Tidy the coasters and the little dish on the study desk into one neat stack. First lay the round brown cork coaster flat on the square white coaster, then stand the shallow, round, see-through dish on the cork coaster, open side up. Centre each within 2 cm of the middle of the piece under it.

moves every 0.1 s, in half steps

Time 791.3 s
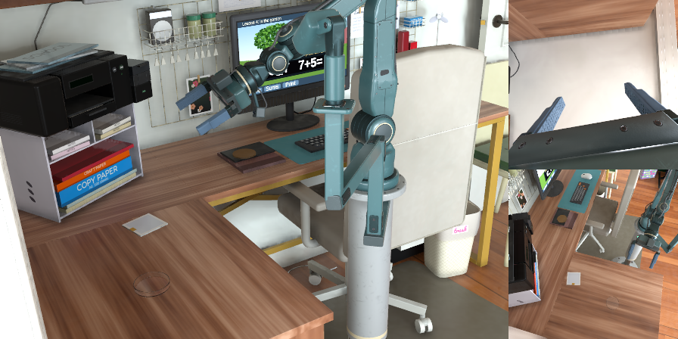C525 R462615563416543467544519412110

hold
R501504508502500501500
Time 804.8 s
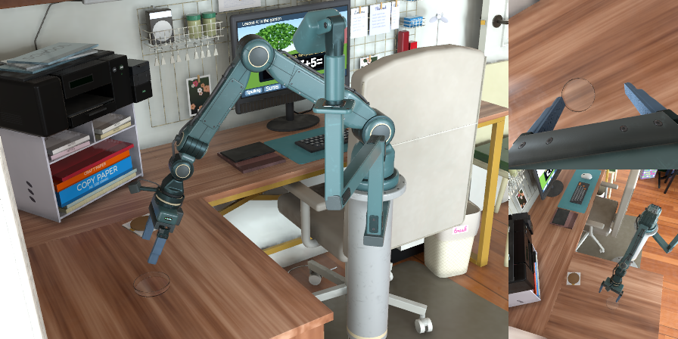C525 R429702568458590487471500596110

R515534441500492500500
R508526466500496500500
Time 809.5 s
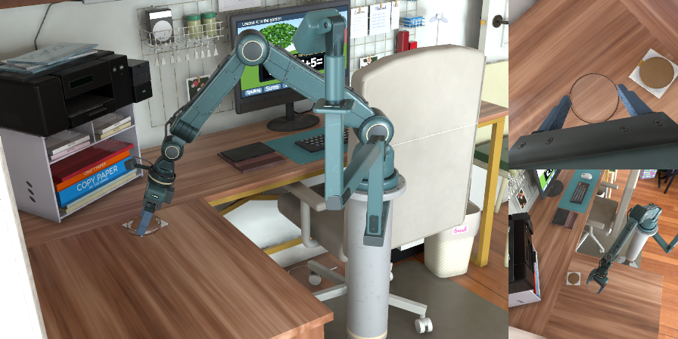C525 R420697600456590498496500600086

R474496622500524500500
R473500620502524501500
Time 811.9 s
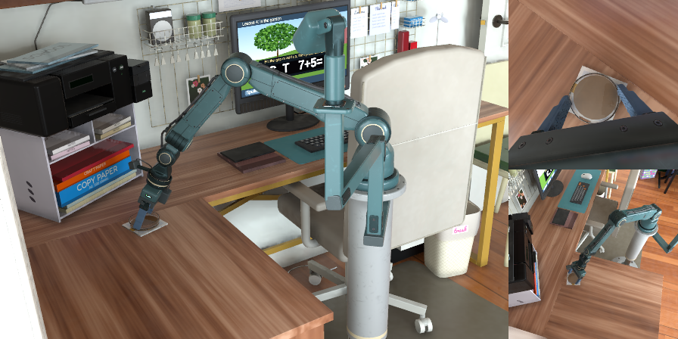C525 R412716637457590508519500598086

hold
R500502500500500500524
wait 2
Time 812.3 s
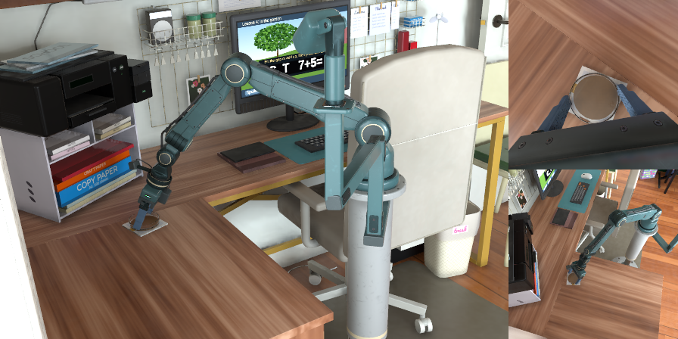C525 R412716637457590508519500598086

hold
hold
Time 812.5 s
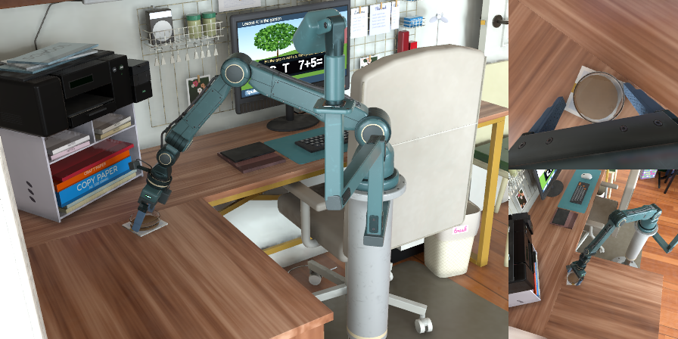C525 R412716637457590508519500598110

hold
R500494500
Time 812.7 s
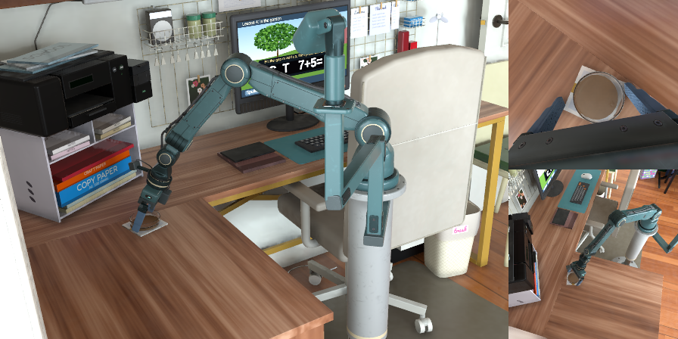C525 R412716637457590508519500598110

R500484500
R507460498
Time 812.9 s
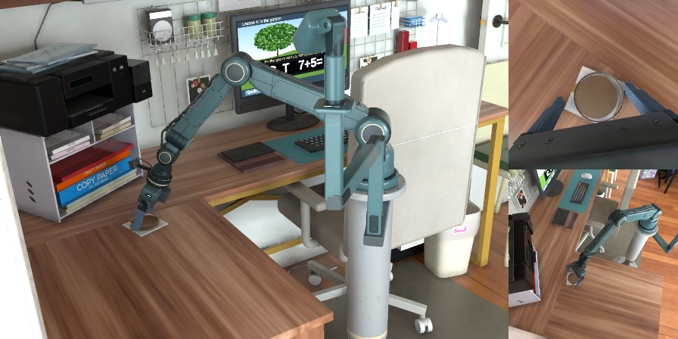C525 R412714637457590508519500598110

R518434496
R536414492
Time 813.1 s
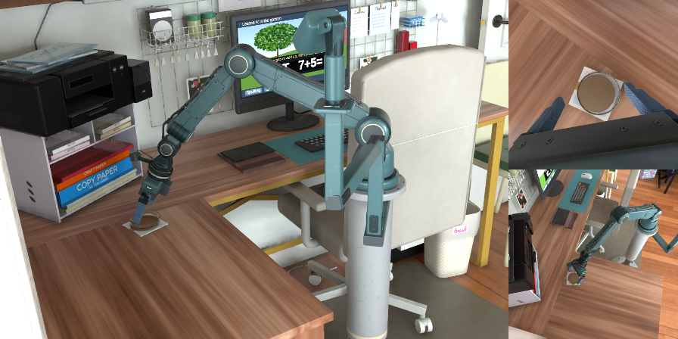C525 R415707637457590508519500598110

R554406489
R563414488
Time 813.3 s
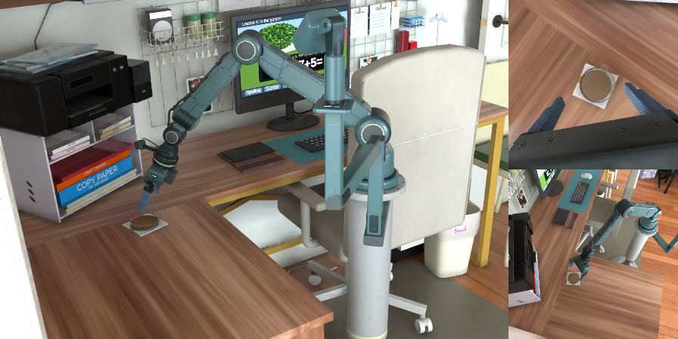C525 R420698636457590508519500598110

R563428488
R552450492
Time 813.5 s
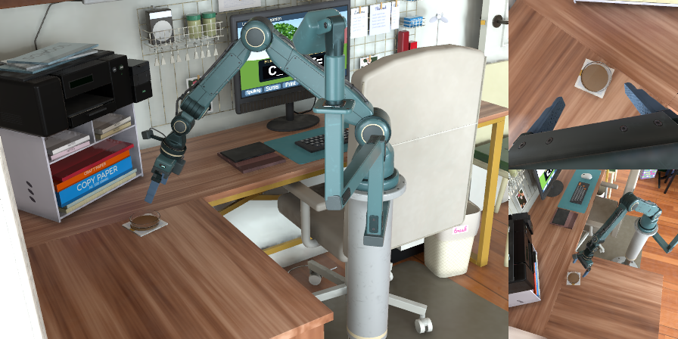C525 R426691635456590508519500598110

R535470494
R518486496
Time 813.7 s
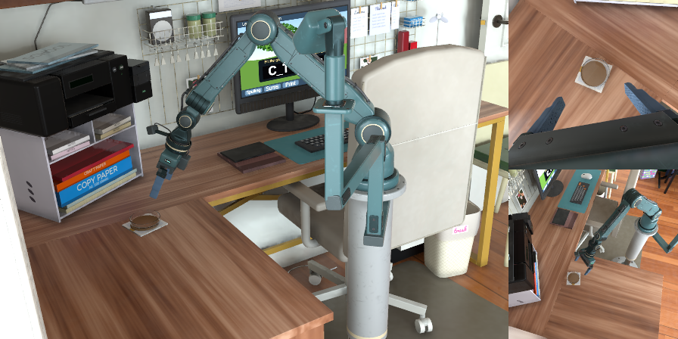C525 R429689634457590508519500598110

hold
hold
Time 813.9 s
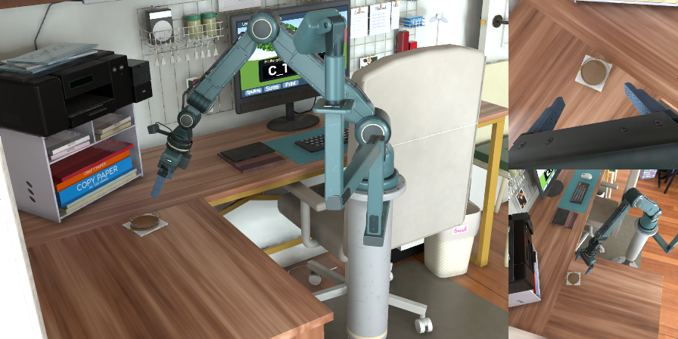C525 R430688634457590508519500598110

hold
hold
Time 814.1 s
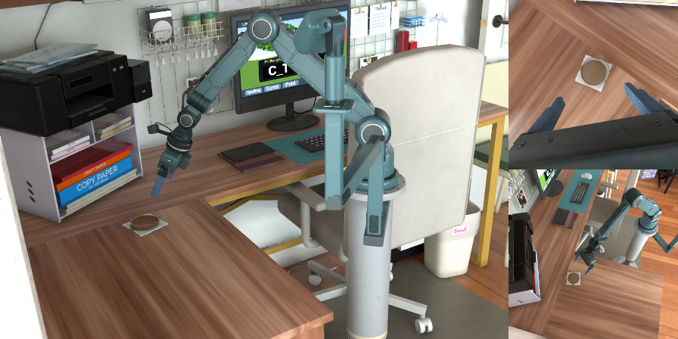C525 R429688634457590508519500598110

hold
hold
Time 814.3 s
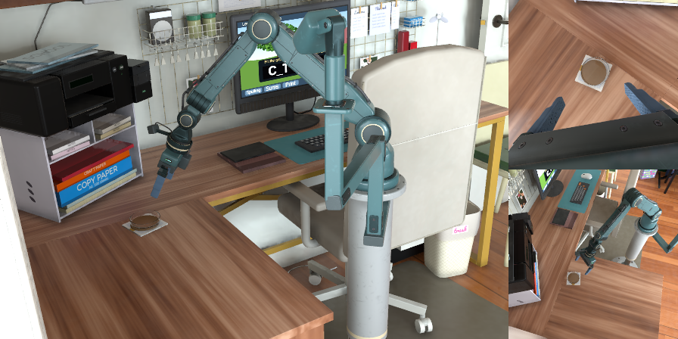C525 R429688634457590508519500598110

hold
hold
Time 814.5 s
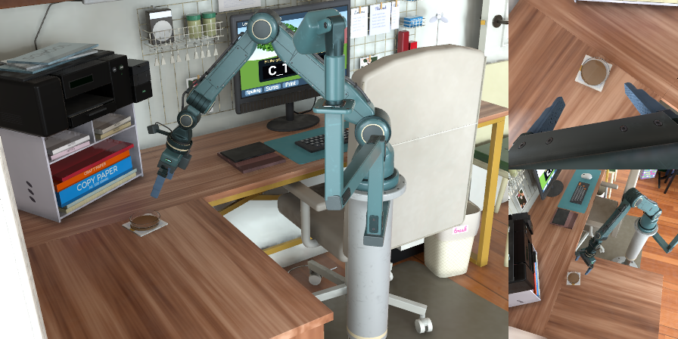C525 R429688634457590508519500598110

done
